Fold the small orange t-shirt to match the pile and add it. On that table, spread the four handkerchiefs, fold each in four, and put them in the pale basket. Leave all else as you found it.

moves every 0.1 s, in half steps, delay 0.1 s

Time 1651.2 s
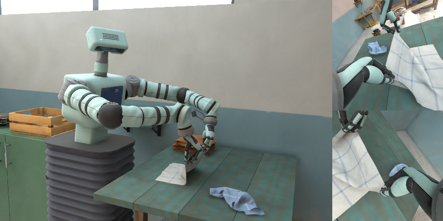C510 R527603552468594514593534486000t513532606i518541605m504542607e455550513 L548603598471595513475480595000t511464605i519460604m503457608e525550681

R521522489 L521522489503492499500
R521522489499502502500 L521522489503494499500
R521524489 L523524492503494499500
R521524491499502502500 L521524491503492499500
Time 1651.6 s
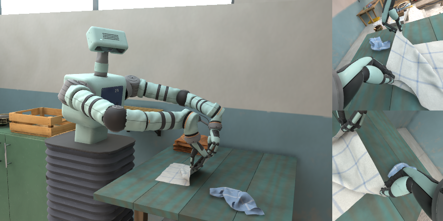C510 R533609550466593515592536485000t513532606i518541605m504542607e458553517 L553609596470594513471477593000t511464605i519460605m503457608e525553674

R519524490501502503500 L518524492503492499500
R516524491501502503500 L517524494503494499500
R514524492 L516524493503494499500
R514522492499500502500 L513522494503492499500
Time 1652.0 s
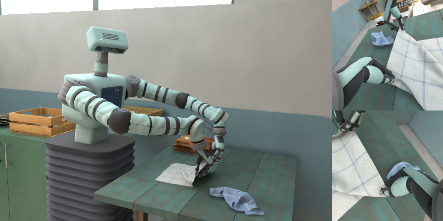C510 R537615548464592517591539484000t513532606i518541605m504542607e461556522 L558615594469594514466475591000t511464605i519460605m503457608e524556668

R511520494499502502500 L511520494504492501500
R510518495499502502500 L510518495504494501500
R508518495501500503500 L510518497503496499500
R508518497501502503500 L508518497503494499500
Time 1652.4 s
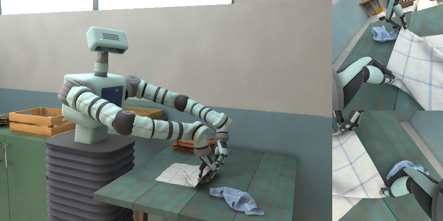C510 R540620546461591517590541484000t513532606i518541605m504542607e465559527 L561620592467593515462473588000t511464605i519460605m503457608e522558662

R505516498 L505516498504494501500
R503512497 L504512500
R501508498499500502500 L500508500503496499500
R498502499 L497502501
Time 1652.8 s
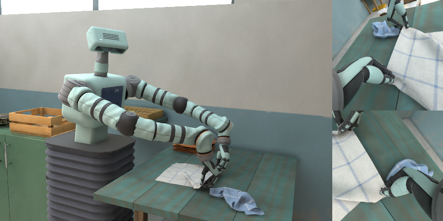C510 R542624545460590518589543483000t513532606i518541605m504542607e467560532 L563624592466593515460471587000t511464605i519460605m503457608e520560657

L497498501500500500500
hold
L497496503
hold
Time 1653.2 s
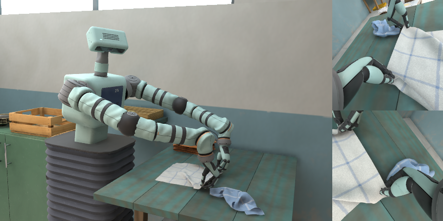C510 R542625545460590518589543483000t513532606i518541605m504542607e467560532 L563625591466593516459470586000t511464605i519460605m503457608e520560656

hold
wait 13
R499496502499500497500 L499496504
R503496503 L500496506
R506496507499500497500 L500496511501498498500
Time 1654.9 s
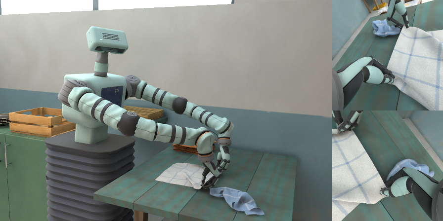C510 R543625546461590517589542483000t513532606i518541605m504542607e467560532 L564625592466593516459470586000t511464605i519460605m503457608e520560656

R510494508 L501496513
R510494508499500497500 L501496513500498500500
R510496508498500495500 L501496513
R510496508 L501494513500498500500
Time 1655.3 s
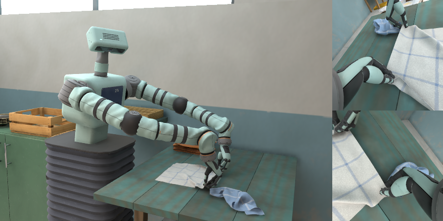C510 R546625547463591517590540482000t513532606i518541605m504542607e469560536 L565625594466593515458470586000t511463605i519460605m503457608e521560659

R510494508500500496500 L502494511
R510494508498500495500 L502496511501498498500
R510496508 L501498513503498499500
R506496507499500497500 L500496511502498501500
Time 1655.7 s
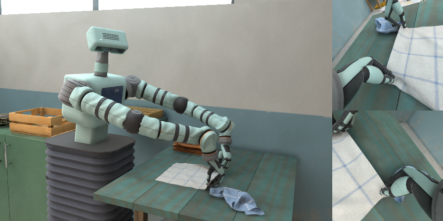C510 R550625549465592516591538482000t513532606i518541605m504542607e471559540 L566625597466593516457470585000t511463605i519460605m503457608e521560661

R502496505 L499496508500498500500
R499496502
hold
hold
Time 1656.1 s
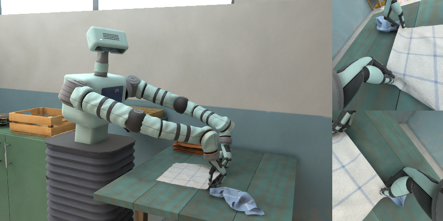C510 R551625549466593515591537482000t513532606i518541605m504542607e472559542 L566625598466593515456470585000t511463605i519460605m503457608e522560661

hold
hold
R494494500
R492494499
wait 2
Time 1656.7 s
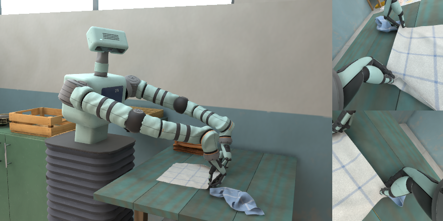C510 R550624549466593515591537482000t513532606i518541605m504542607e471559541 L566625598466593515456470585000t511463605i519460605m503457608e522560661

R494496500
hold
hold
hold
Rt500509497i500496498m500497497 Lt502492498i498503499m501505497
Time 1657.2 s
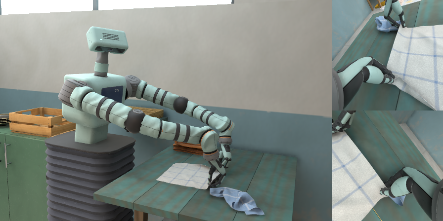C510 R550624549466593515591537482000t513532606i518541605m504542607e471559540 L566625598466593515456470585000t511463605i519460605m503457608e522560661

Rt500500498i500505500m499505498 Lt502502500i499494501m500496498
Rt499493499i500514501m500512499 Lt502511499i500486501m500490497
Rt499491499i499513500m500512499 Lt502514499i499486500m500488499
Lt501513499i499489500m501491499
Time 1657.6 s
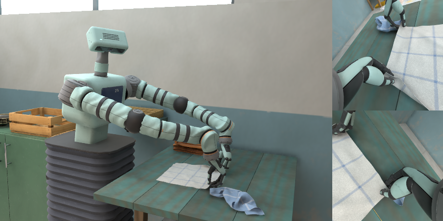C510 R550624549466593515591537482012t513527604i518552606m503552606e471559540 L566625598466593515456470585011t513471605i518449606m503448606e522560661

Rt500496500 Lt500506500i499496500m501496500
Ri500501500m500501500 Lm500500499
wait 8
L496494500
hold
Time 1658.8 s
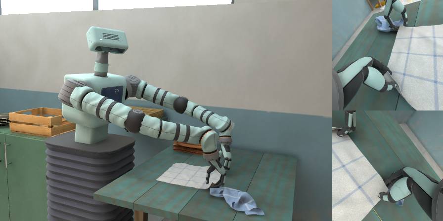C510 R550624549466593515591537482020t513523604i517556605m503555605e471559540 L566625598466593515456470584020t513477605i518445606m503445605e522560661

hold
hold
R498494499498500495500 L500494504498500495500
R503492497495500490500 L506492507497498490500
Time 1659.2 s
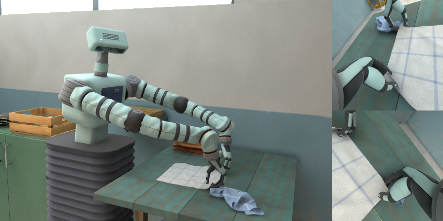C510 R550624549467593515592535482020t513523604i517556605m503555605e471559540 L567624598467593515455471585020t513477605i518445606m503445605e522560663

R507488494494500487500 L510490506494498487500
R507486492493500484500 L514486508493496484500
R504484495492500482500 L512482509494496483500
R500480496492502482500 L505480508495496481500e506484534
